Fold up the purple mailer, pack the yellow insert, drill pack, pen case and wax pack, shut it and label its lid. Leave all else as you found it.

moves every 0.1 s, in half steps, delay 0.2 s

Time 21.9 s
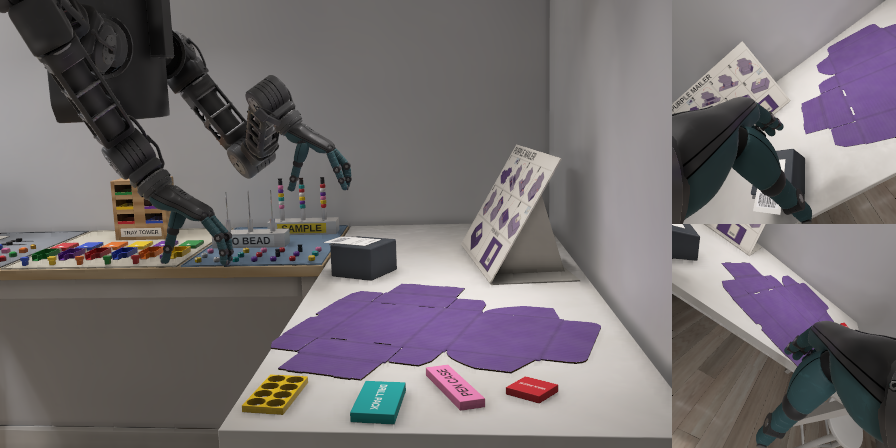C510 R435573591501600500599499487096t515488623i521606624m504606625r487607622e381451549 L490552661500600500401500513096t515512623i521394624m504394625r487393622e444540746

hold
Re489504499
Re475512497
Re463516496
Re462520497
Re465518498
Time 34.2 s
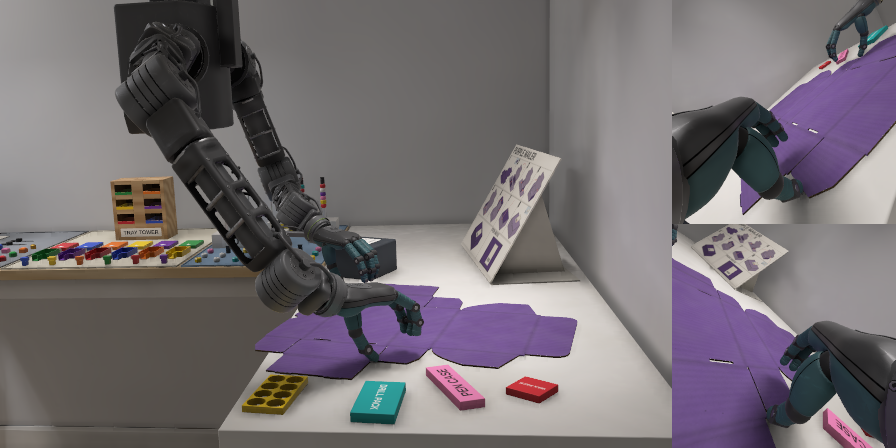C510 R518600540537590522577457547057t512511624i521583625m504584625r488585622e433501545 L505601638532590470435544562056t515487624i521416625m504416625r488415622e460558757

Rt506495501 Lt503509500
Lt504511500
Rt507495501 Lt504512500
Lt504512500
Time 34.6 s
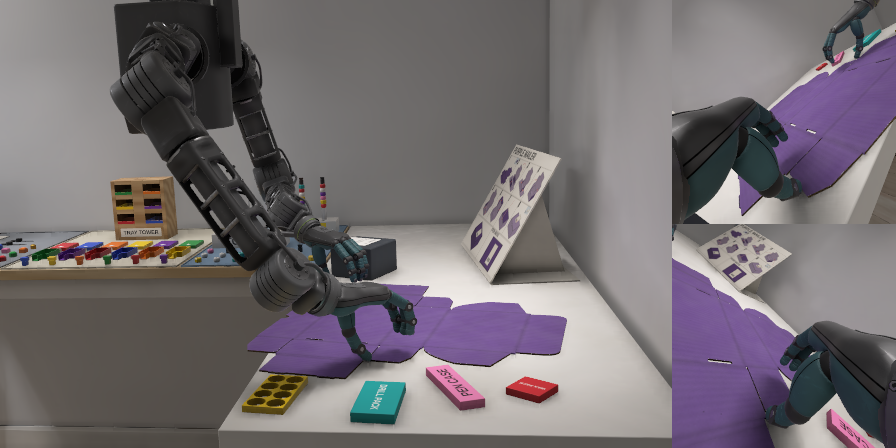C510 R516600541537590522576457548058t513511624i521583625m504584625r488585622e432500544 L501601639532590470435544562055t514486624i521416625m504416625r488415622e457559759

Rt507494500 L495502504t504513500
L493500503
L493498503t504512499
L495486504
L507470502t501506499
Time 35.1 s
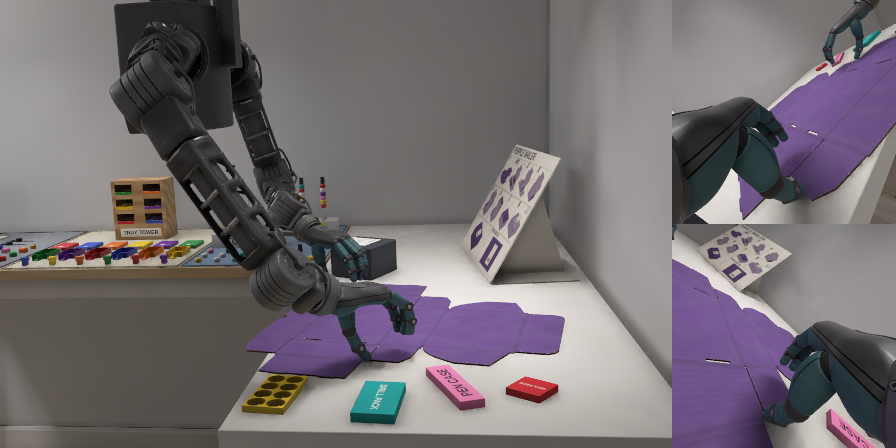C510 R516600541537590522576457548058t515511625i521583625m504584625r488585622e432500544 L501600639532590470435544562061t516492625i521416625m504416625r488415622e457559759

L530460496t498497500
Rt506493499 L555462489500502500500t497492501
L580476482t497492501e559482478
L597488477500504500500t499494500e567478472
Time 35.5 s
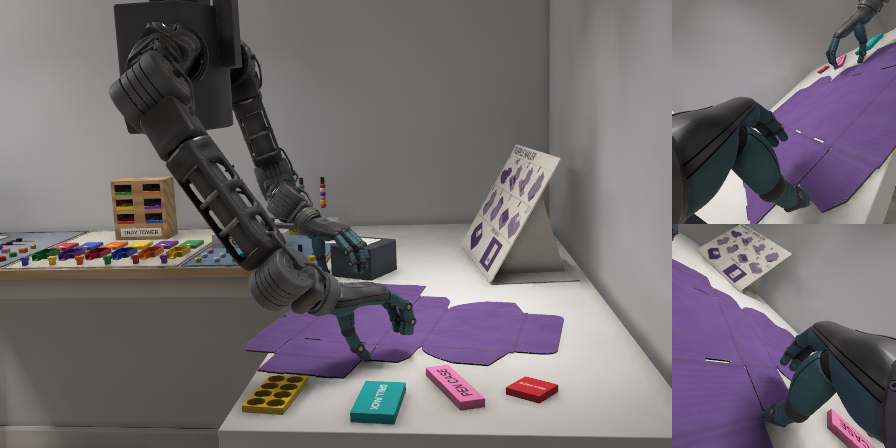C510 R516600541537590523576457548058t515511625i521583625m504584625r488585622e432500544 L501596639532590470435544562069t518500624i521416625m504416625r488415622e459558759

Rt504493500 L605496475t499497500e568474466
Rt503494500 L607496476e565472463
L607498476500502500500
Rt502494501 L605498475500504500500
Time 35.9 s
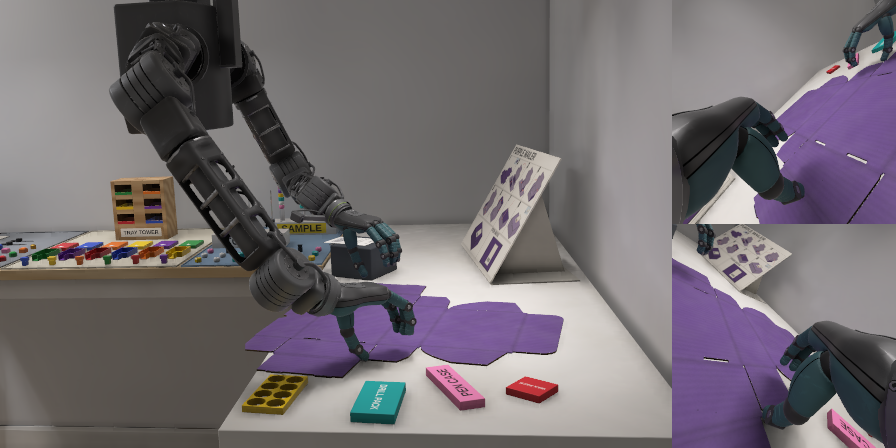C510 R516600541537590523576457548059t517509624i521583625m504584625r488585622e432500544 L521592634531590469436544563059t515491624i521416625m504416625r488415622e471554753

L601498476
Rt501494501 L592496478500502500500
L570498485500502500500
Rt500494500 L547500491e528474478
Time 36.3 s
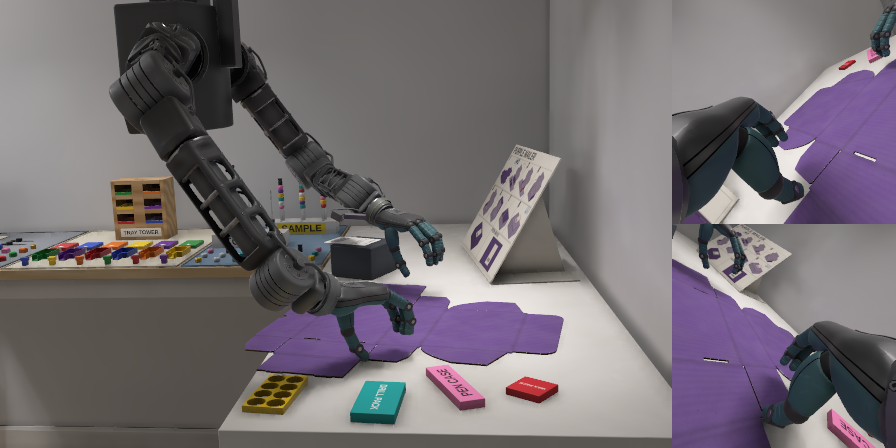C510 R516600541537590523576457548059t517510624i521583625m504584625r488585622e431500544 L542591628531590469437544564059t515490625i521416625m504416625r488415622e483548745

L522502498
hold
Rt499494500
Rt499494499
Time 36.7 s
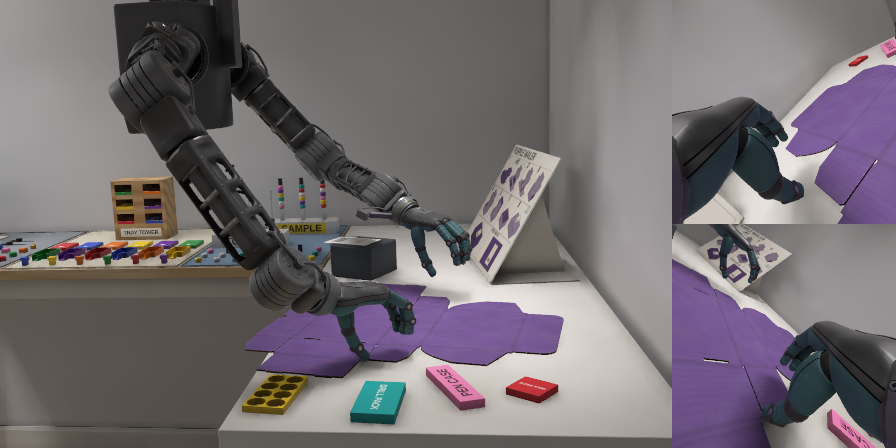C510 R516600541537590523576457548059t517510625i521583625m504584625r488585622e431500544 L553591626530590468438544565059t515490625i521416625m504416625r488415622e489542740

hold
Rt499493499
Rt499493500
L498502501
hold
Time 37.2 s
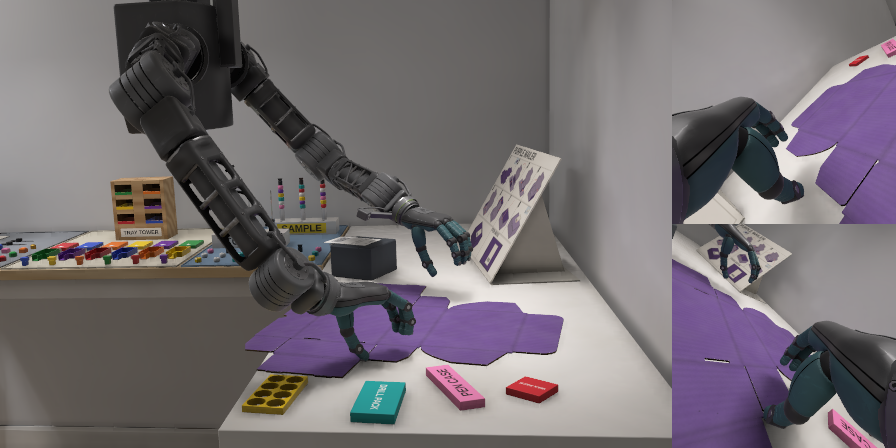C510 R516600541537590523576457548059t516510624i521583625m504584625r488585622e432500544 L553591626530590468438544565059t515490625i521416625m504416625r488415622e489543740

hold
Rt499493500
hold
Rt498493500
L498506501
L498516501
L500528503
L500538503
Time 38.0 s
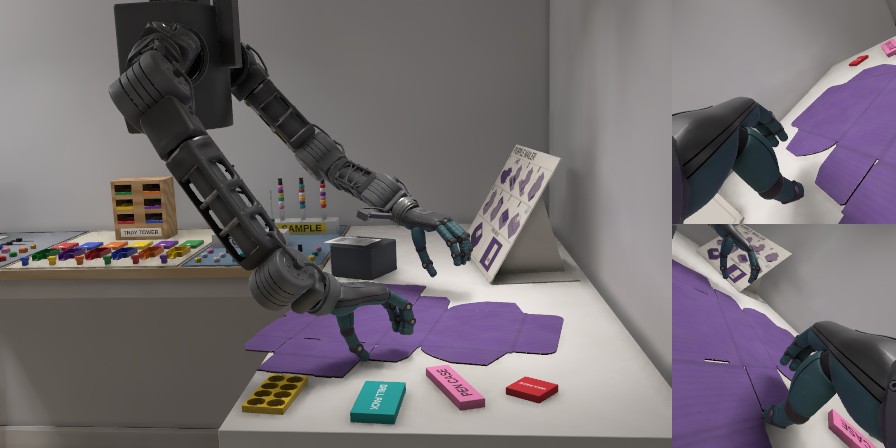C510 R516600541537590523576457548059t516510624i521583625m504584625r488585622e431500544 L553591626530590468438544565059t515490625i521416625m504416625r488415622e488543739

L500538503
L498530501
L500516500
Rt498493500
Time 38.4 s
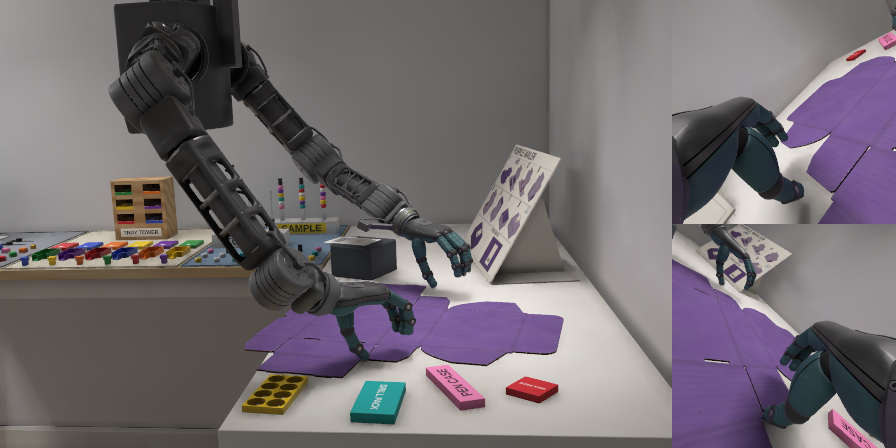C510 R516600541537590523576457548059t515510624i521583625m504584625r488585622e431500544 L553597626530590468438544565059t515490625i521416625m504416625r488415622e486544737

hold
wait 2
L500504503
L500506503
L498508501
